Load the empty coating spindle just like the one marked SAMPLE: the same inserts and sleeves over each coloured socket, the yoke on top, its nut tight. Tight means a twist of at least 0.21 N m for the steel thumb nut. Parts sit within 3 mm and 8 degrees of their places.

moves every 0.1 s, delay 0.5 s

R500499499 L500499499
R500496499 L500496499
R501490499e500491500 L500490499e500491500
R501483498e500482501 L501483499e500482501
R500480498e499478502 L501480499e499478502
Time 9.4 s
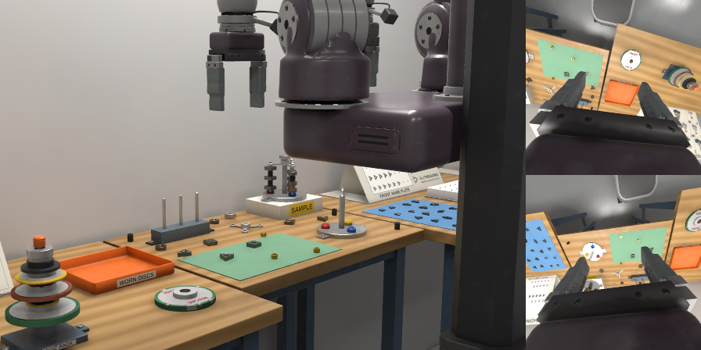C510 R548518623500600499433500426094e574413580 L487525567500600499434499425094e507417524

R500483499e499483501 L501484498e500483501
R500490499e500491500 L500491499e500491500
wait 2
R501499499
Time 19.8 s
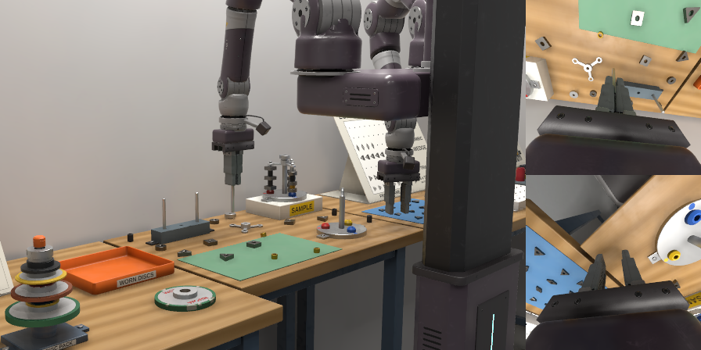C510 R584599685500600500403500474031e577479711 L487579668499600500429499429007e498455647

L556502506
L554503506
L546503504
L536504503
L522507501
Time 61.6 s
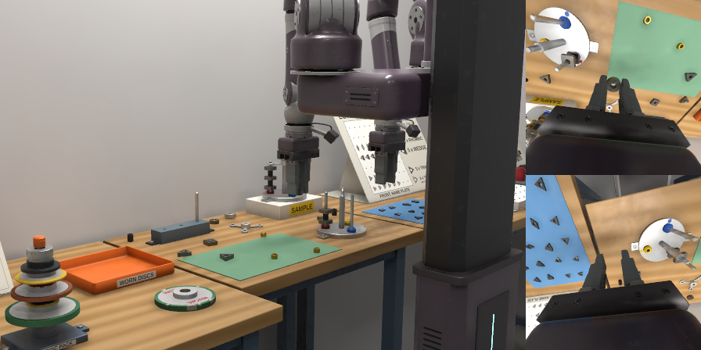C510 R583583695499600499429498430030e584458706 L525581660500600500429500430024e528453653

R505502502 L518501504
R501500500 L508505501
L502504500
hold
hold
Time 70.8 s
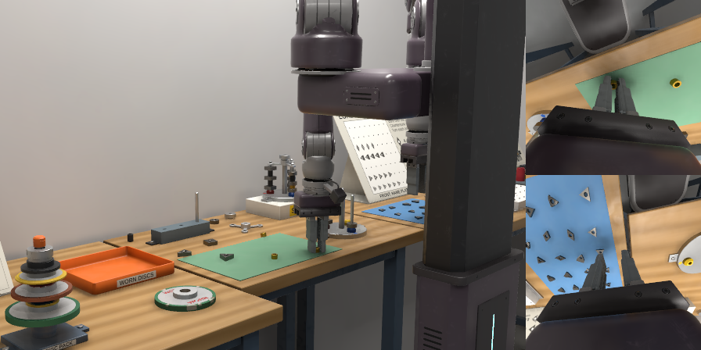C510 R600591702500600500429500430030e601464709 L529608630500600500403500474012e530486656

L525464537499484499500
L526464539499483499500
L525466539500483499500
L524469539500484500500
L521475535500487500500
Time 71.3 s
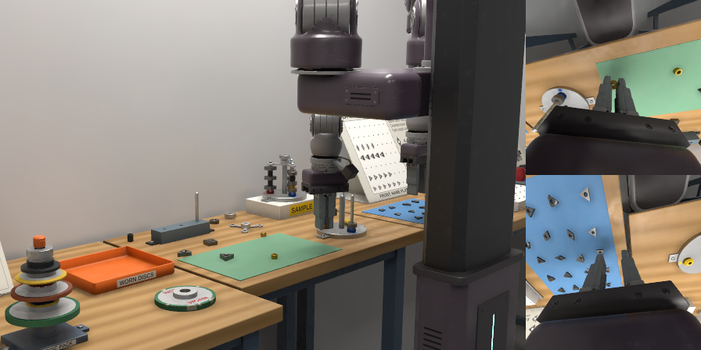C510 R600591702500600500429500430030e601464710 L536594641500600500409500458012e539468655

L518483528500490500500
L513493518500494499500
L507502509501497499500
L502506503
hold
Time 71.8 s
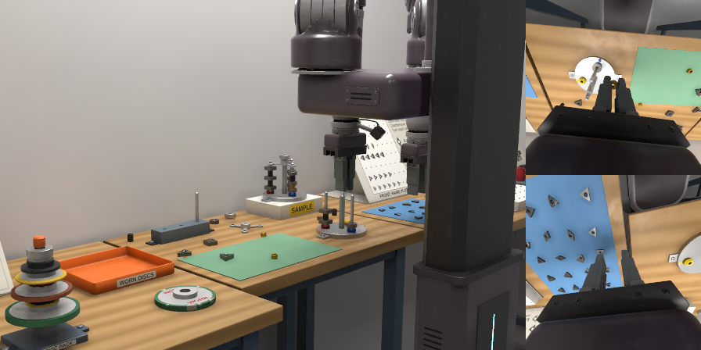C510 R600591702500600500429500430030e601464709 L549577661500600499425499434012e546451650

L500500499500499500500
hold
L500499499500500500500
hold
hold
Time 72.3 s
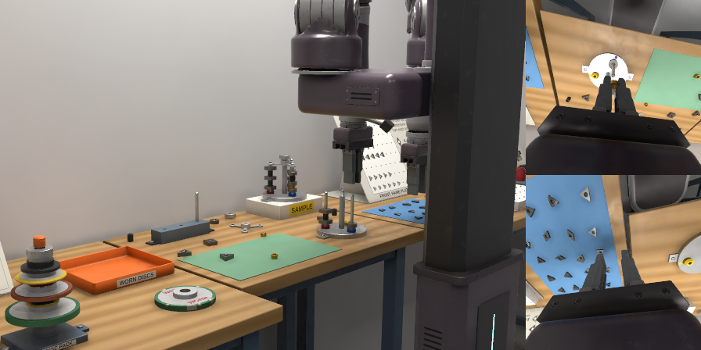C510 R600591702500600500429500430030e601464709 L552577667500600500429500430012e548452650

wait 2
L500502498
L501506498
L501510498
L500513498
L500511498
L500508499
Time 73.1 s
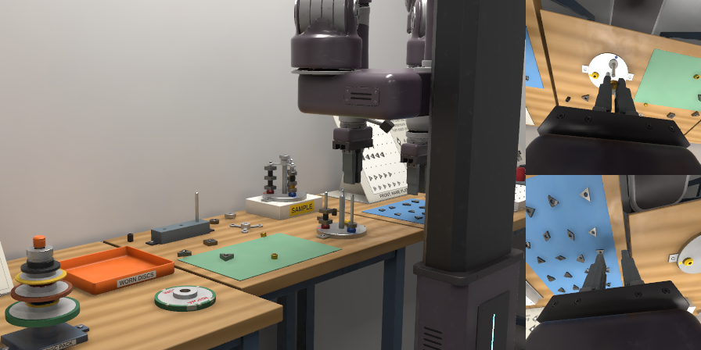C510 R600591702500600500429500430030e601464709 L552578667500600500429500429012e548452650

L500507499
L500507498
L500504498
hold
hold
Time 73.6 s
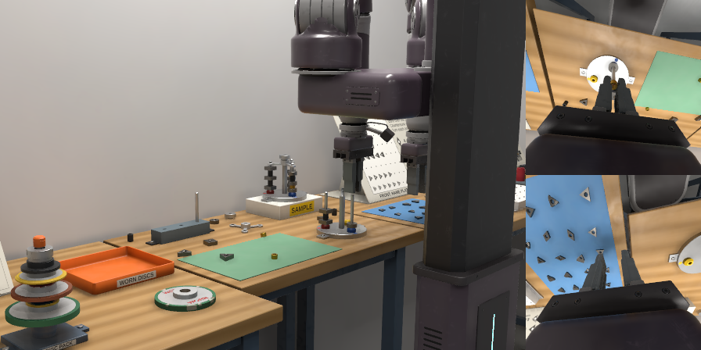C510 R600591702500600500429500430030e601464709 L553583667500600499429500429012e549458652

L499505499
L499512499
L499521498
L500526499
L500527498
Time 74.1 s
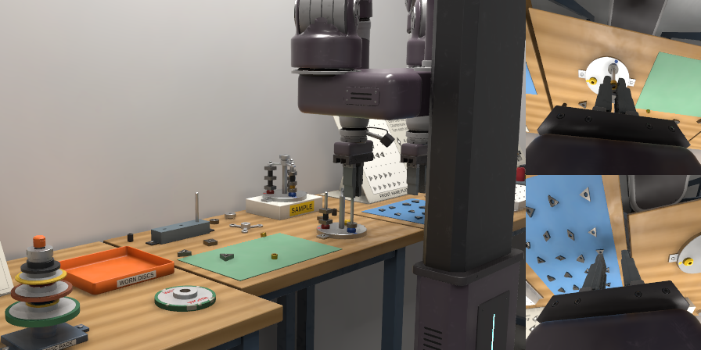C510 R600591702500600500429500430030e601464709 L553585666500600500429500429012e549460653

L500524498
L500516498
L500508499
L499503499
hold
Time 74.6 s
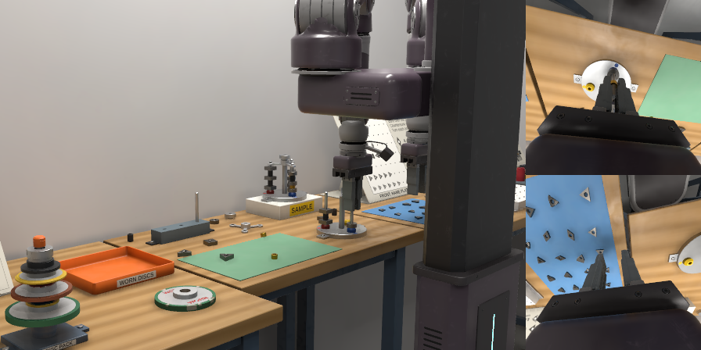C510 R600591702500600500429500430030e601464709 L553598666500600499429499429012e550470655

hold
L500499499500500500511
hold
hold
hold
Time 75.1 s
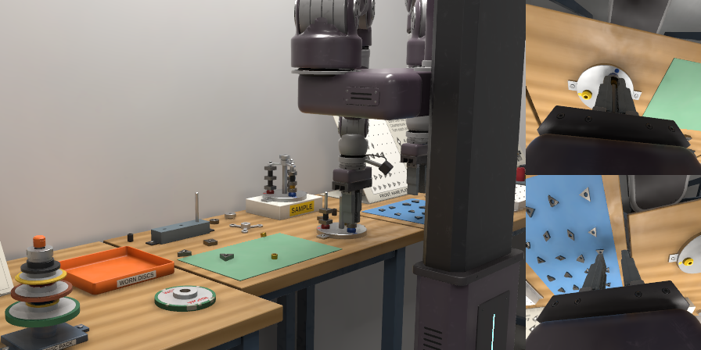C510 R600591702500600500429500430030e601464709 L552602666500600500429500429012e550475655

L500498498
L500493498
L500484499
L500471499
L499460499
L497459499
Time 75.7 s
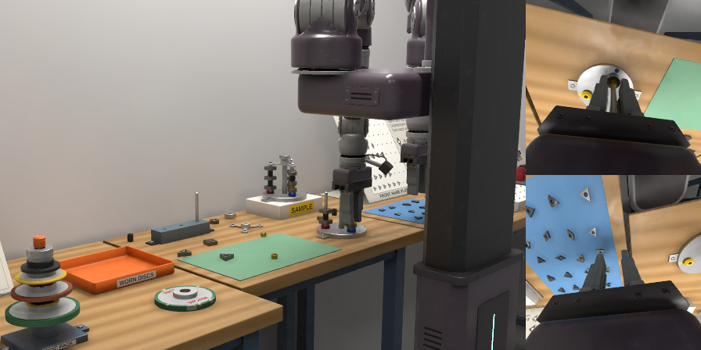C510 R600591702500600500429500430030e601464709 L553601666500600499429500429023e550475655

L493464500500500500520
L480473505500499500500
L465482511500498500500
L453493515499497500500
L447501518499497501500
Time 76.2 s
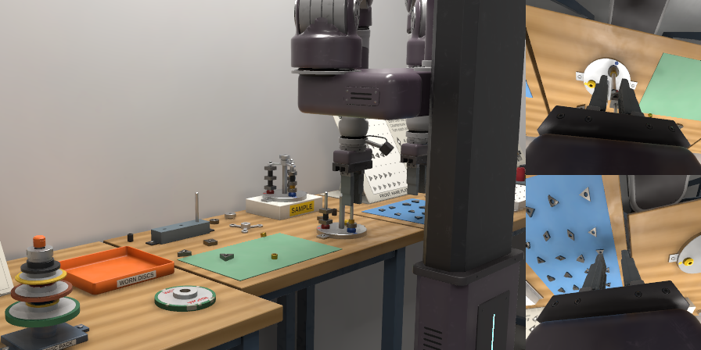C510 R600591702500600500429500430030e601464709 L552586667500600500429500429023e548460653

L446507517500497501500
L446509517500497501500
L447511517500496501500
L447513516501496501500
L448515517501497501500
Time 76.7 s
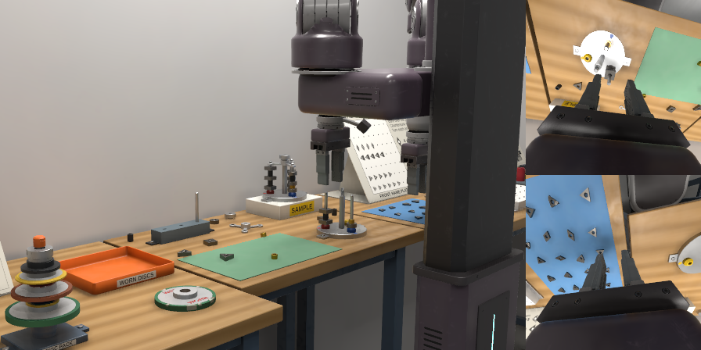C510 R600591702500600500429500430030e601464709 L534579673501600499432500427043e533454654

L448516517500497501500
L448517516500496501500
L448517516501496501500
L449517516501497501500
L452517515501498501500
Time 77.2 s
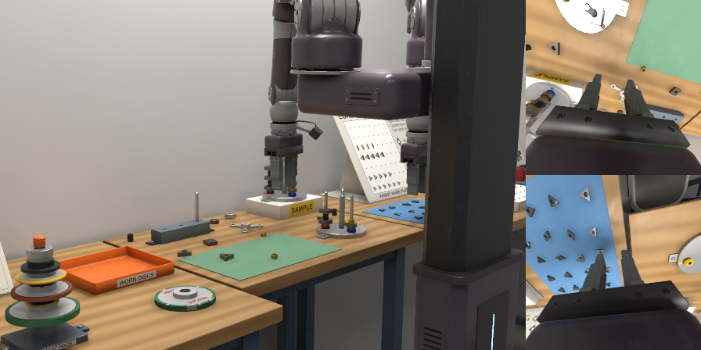C510 R600590702500600500429500430030e601464709 L507585683501600500436500423043e512464655

L460516512501498501500
L469515509
L482514505501499501500
L493511501
L499506500
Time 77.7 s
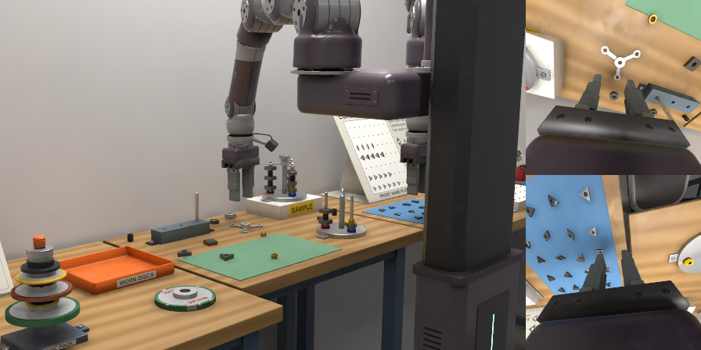C510 R600590702500600500429500430030e601464709 L480594692501600499441500419043e497481654

L500502500
hold
hold
L500499498
B506500500
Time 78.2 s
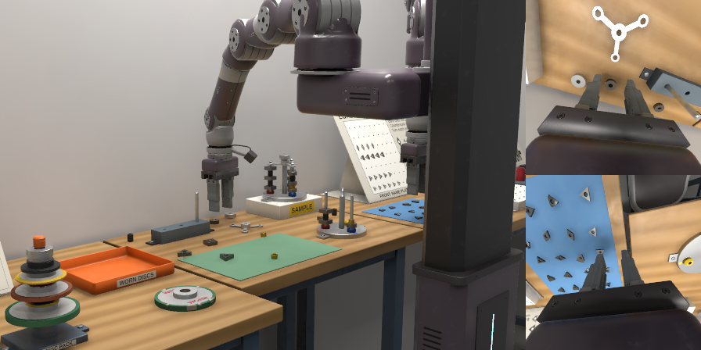C510 R600591702500600500429500430030e601464709 L472601695500600499442500418043e493493651

B514500500
B516500500
B510500500
hold
hold
hold
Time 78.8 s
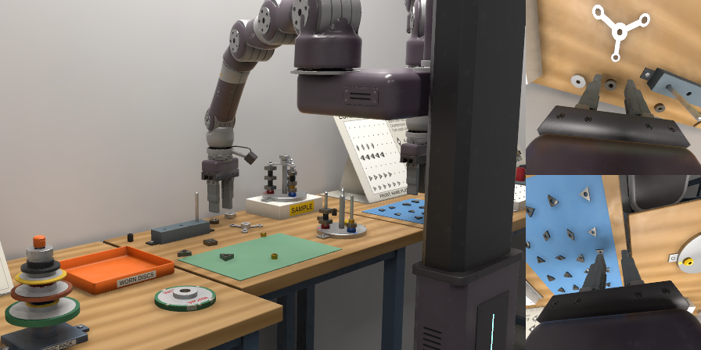C510 R600590703499600500429500430030e599464711 L471600695500600500442500418043e492493653

hold
hold
hold
hold
hold
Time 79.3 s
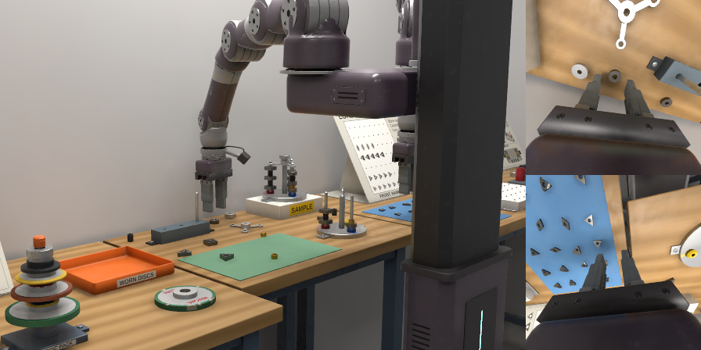C510 R597590706500600500429500430030e598464713 L468601698500600500442500418043e490493655

hold
hold
hold
hold
hold
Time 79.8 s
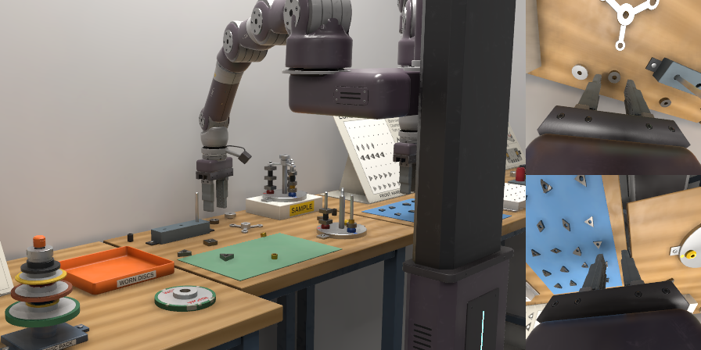C510 R596591706500600500429500430030e598464713 L468601698500600500442500418043e490493655

hold
hold
L499505498
L498512498
L498517498
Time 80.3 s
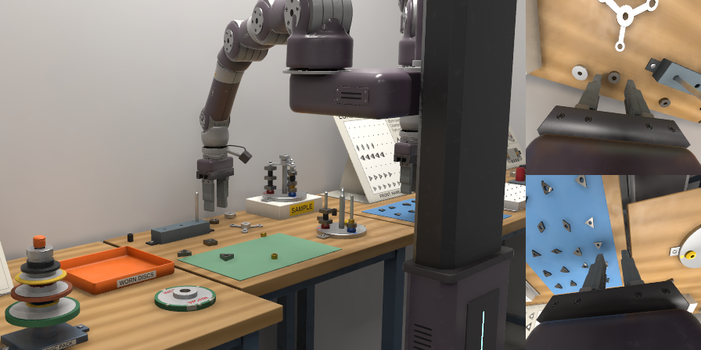C510 R597591706500600500429500430030e598464713 L468601698500600500442500418043e490493655

L498517499
L499513498
L499508498
L500503499
L500501499
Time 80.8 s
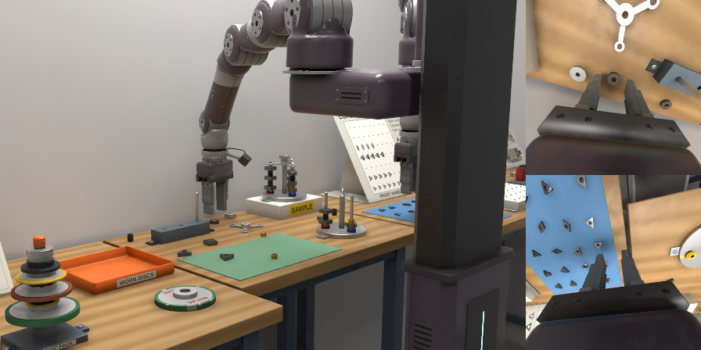C510 R597591706500600500429500430030e598464713 L468604698500600499442500418043e490499654

hold
hold
L500499498500500500460
L500499498500500500460
L501499499500500500472
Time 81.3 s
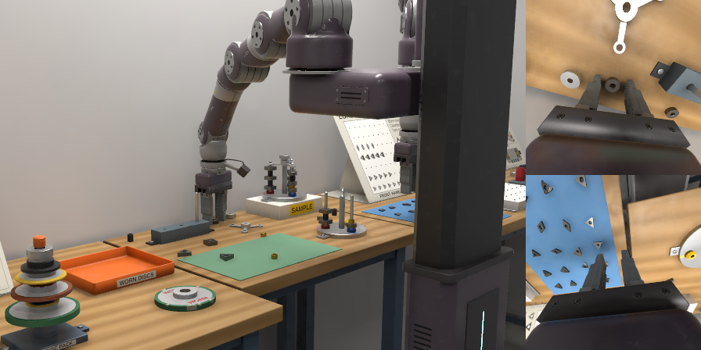C510 R597591706500600500429500430030e598464713 L467610698500600500442500418043e491505653

hold
L500498498
L500492498
L503485498
L514477495500501500500
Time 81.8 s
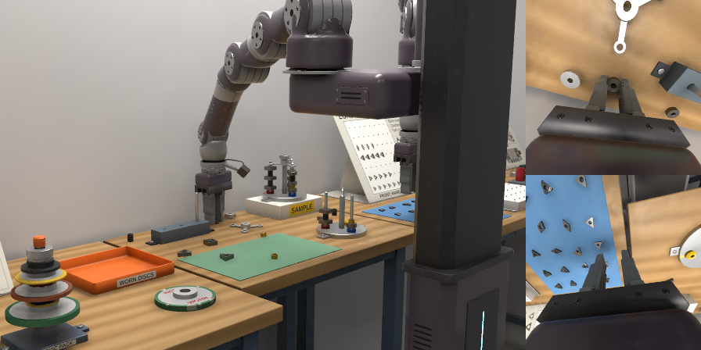C510 R597591706500600500429500430030e598464713 L467610698500600500442499418024e491506652

L527472489500502500500
L538471485500502500500
L544474482499503499500
L547477481499503499500
L548479481499503499500
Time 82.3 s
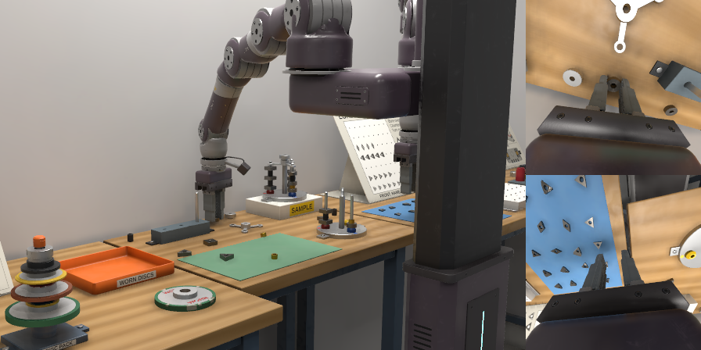C510 R596591706500600500429500430030e598464713 L468606698500600500442500418024e491496655

L548480481499503499500
L549481481499503499500
L549482481500503500500
L550482481500503500500
L550483481499503499500
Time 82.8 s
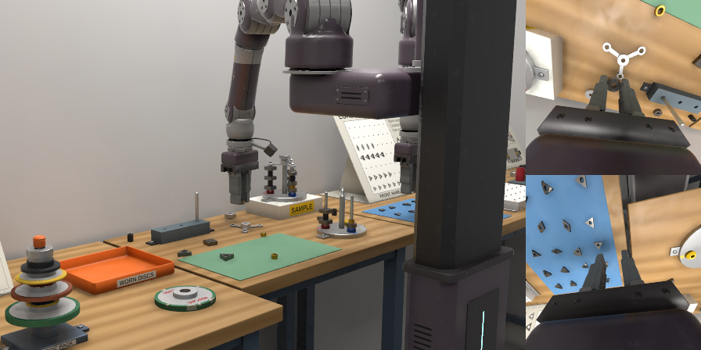C510 R597591706500600500429500430030e598464713 L489593690499600500439500421024e502472659

L550484481499503499500
L550485481500503499500
L550485481500503499500
L549486481499503499500
L546489482499503499500
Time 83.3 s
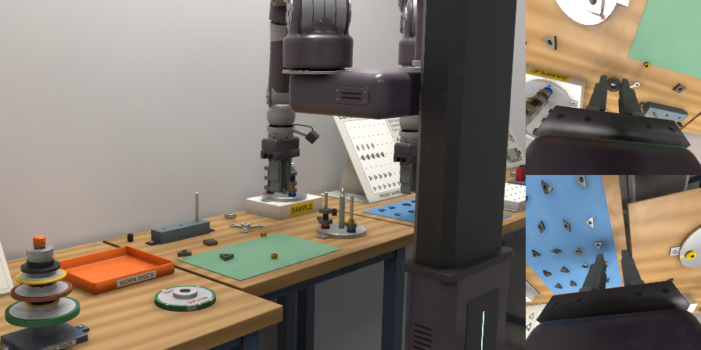C510 R597591706500600500429500430030e597464713 L515584681499600501434500424024e520459658

L539494484
L531498488500502500500
L519503493
L508506497
L502505498
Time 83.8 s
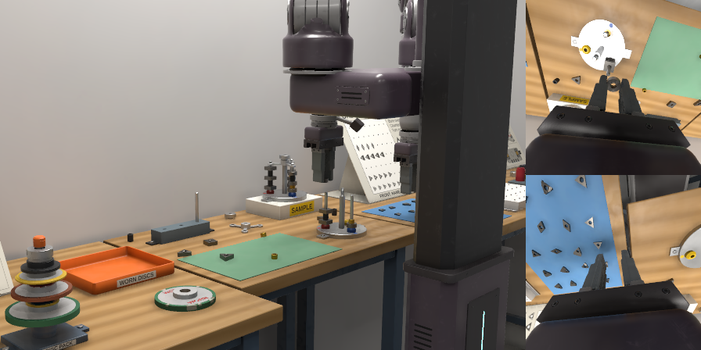C510 R597591706500600500429500430030e597464713 L540576672499600500431500428024e539451653

hold
hold
hold
hold
hold
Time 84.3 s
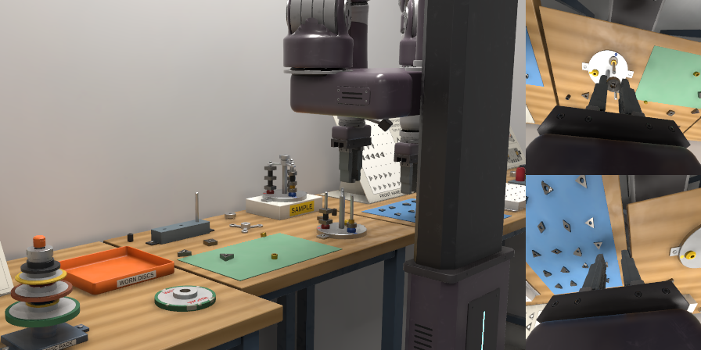C510 R597591706500600500429500430030e597464713 L551577667499600500429499430024e547452651

hold
L501502498
L502505497
L502510496
L501513496
L501511497
L501507498
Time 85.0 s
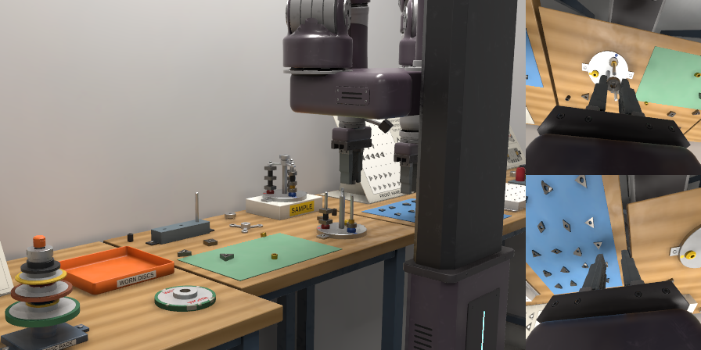C510 R597591706500600500429500430030e597464713 L552578667499600500429500430024e547452652

L500506498500500499500
L500507498
L500505498
L500501499
hold
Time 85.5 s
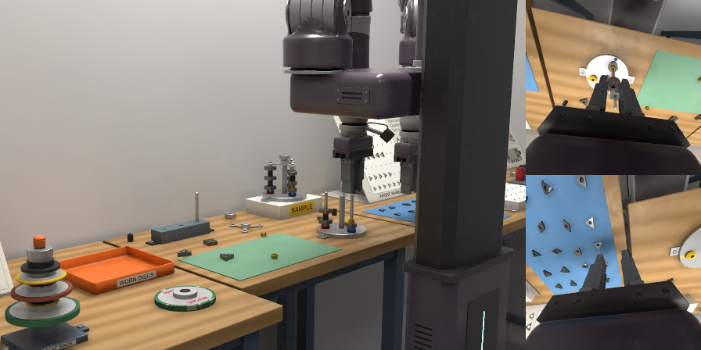C510 R597591706500600500429500430030e597464713 L552583667499600500429500430024e549457653

hold
L500504499
L500510499
L500517498
L500521499
L500522499
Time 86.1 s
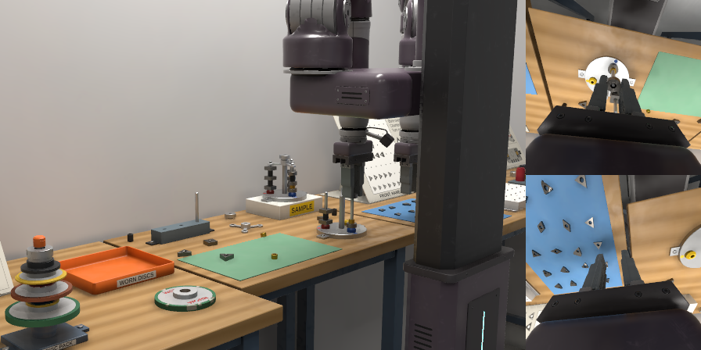C510 R597591706500600500429500430030e597464713 L553586666500600500429500430024e548459653

L500520499
L500514499
L499507498
L499502498
hold
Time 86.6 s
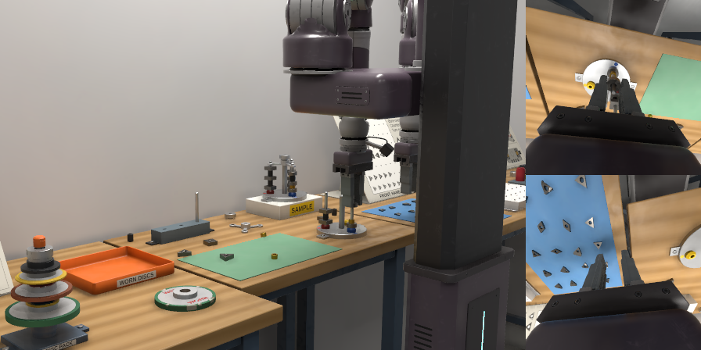C510 R597591706500600500429500430030e597464713 L553594666500600499429499430024e549468655

hold
L500500499500500500510
hold
hold
hold
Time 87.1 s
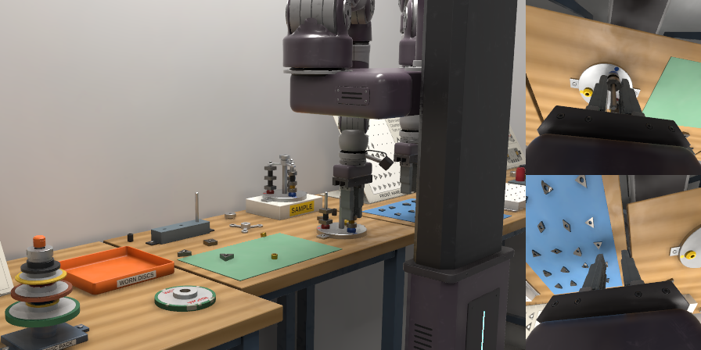C510 R597591706500600500429500430030e597464713 L553599666500600500429500430024e549473656

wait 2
L500495499
L500489499
R496499498 L500479499
R489499496 L499466498
R477498493 L497459497500502500500
R463497490 L493459494500506500500
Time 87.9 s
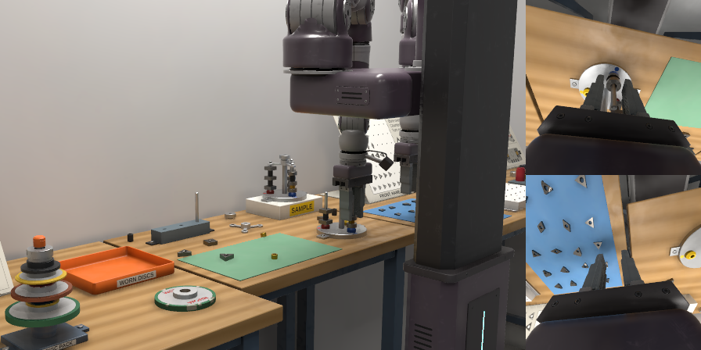C510 R597591706500600500429500430030e597464713 L553599666500600500429500430034e549472656

R452495487 L484465488500510500511
R446493486 L472474481499514501500
R444492485 L464484475499517501500
R444492485 L462493473500518500500
R444492485 L462500474500519500500
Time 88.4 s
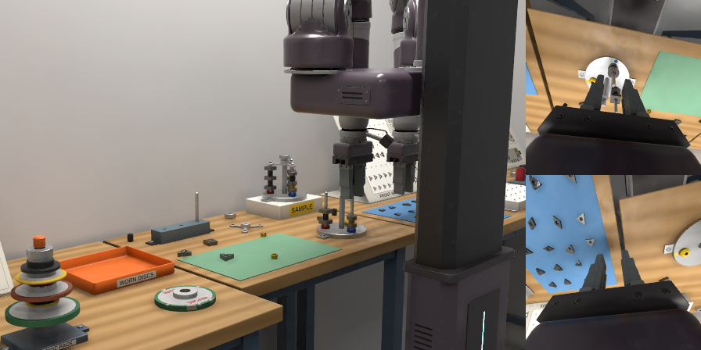C510 R588590704500600500429500430030e586464713 L552582666500600500426500432034e547456652

R444491485 L463503475499519501500
R445491485499500502500 L464505475500519502500
R445491485 L465507475500519501500
R446491486 L466509476500518501500
R449491487 L468510477500517501500
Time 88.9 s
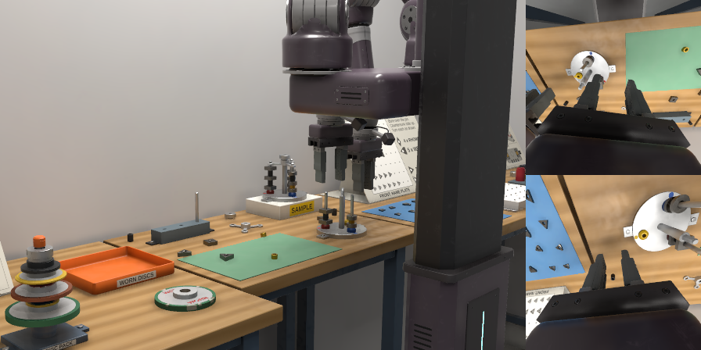C510 R559587697501600500429501430030e555460701 L534575654501600500410501457045e534447650

R451492488 L469510478500517502500
R450492487 L468511478500518502500
R446492485 L467512477499518501500
R443491484 L466513475499518501500
R444491485 L466514475500519502500
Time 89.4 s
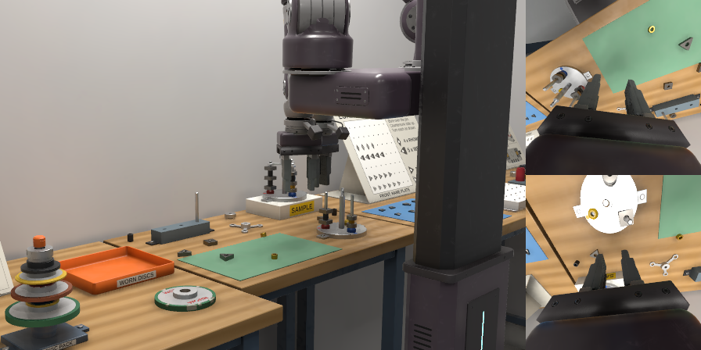C510 R530582690500600500429500430030e538456685 L517579642501600500401501489045e516452649

R444491485e492504490 L466516475500519502500e447522489
R444492485 L465517475500518501500
R444493486 L464519474499518501500
R445495486 L465520475499518502500
R446495486 L470520479500515502500
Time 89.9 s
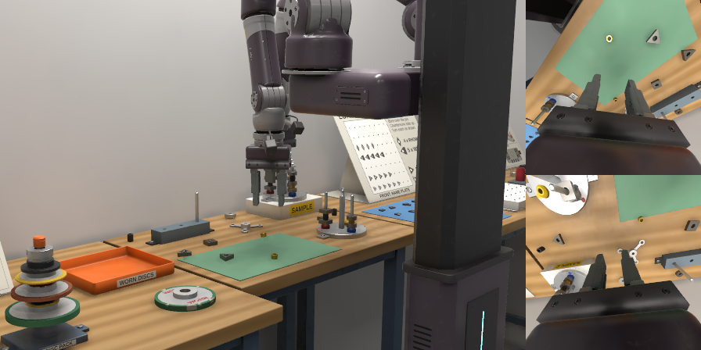C510 R502578683501600500429500430030e527457674 L499585631501600500402501522045e493459644

R451498487 L478519484500511501500
R460501490 L489515491499507501500
R471505494 L497510497
R485508498 L501505500
R495508499
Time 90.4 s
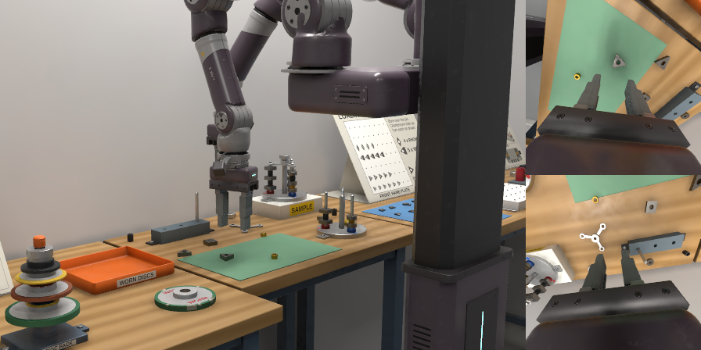C510 R473576676501600500429501430030e518467666 L481595619501600501414500551045e468470630

R500504500
hold
hold
hold
hold
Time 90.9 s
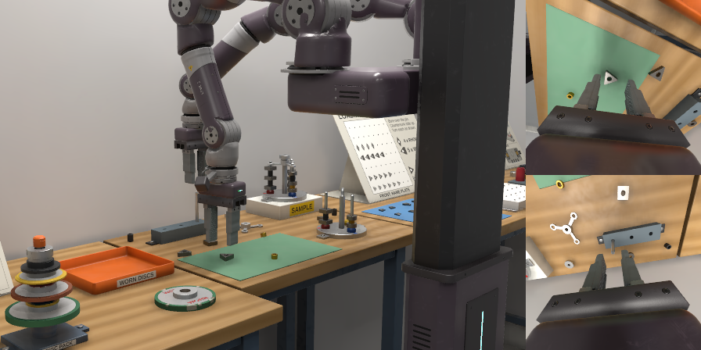C510 R459579672501600500429500430030e514480663 L478600617500600500417500556045e465475627

hold
R503499501 L502499501
R503499501 L503499502
hold
hold
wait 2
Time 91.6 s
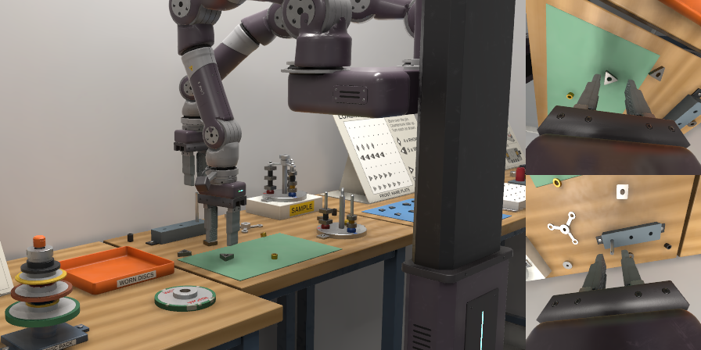C510 R459579673500600500429500430030e515480663 L478601617500600500417500556045e465475627

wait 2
R502506500
R502514500
R502520500 L501499500
R502521500
R502519500
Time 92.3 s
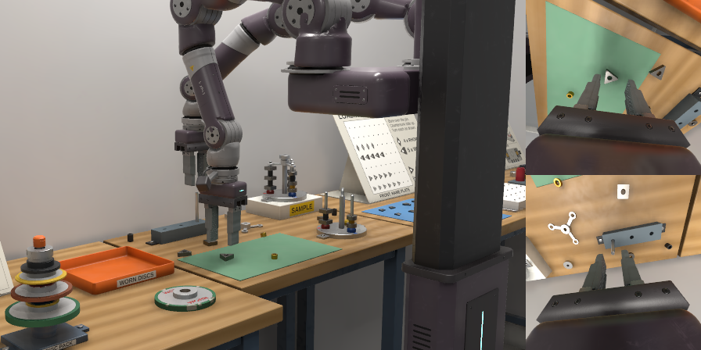C510 R459579673500600500429500430030e515480664 L479600617500600500417500556045e465475628

R502515500
R501509500
R502504500
hold
hold
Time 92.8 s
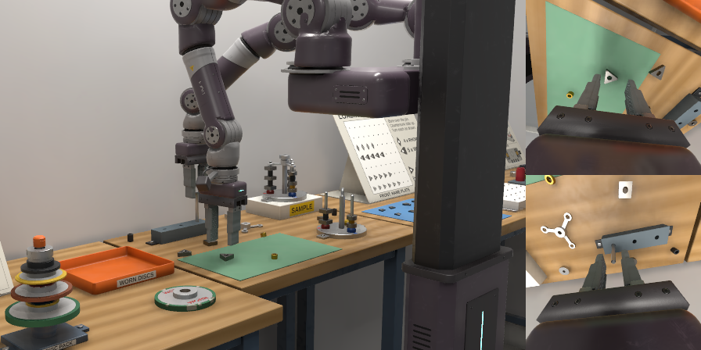C510 R460589673500600500429500430030e515490664 L478600617500600500417500556045e465475628

R501499500
R501499500500500500470
hold
hold
hold
R502498500
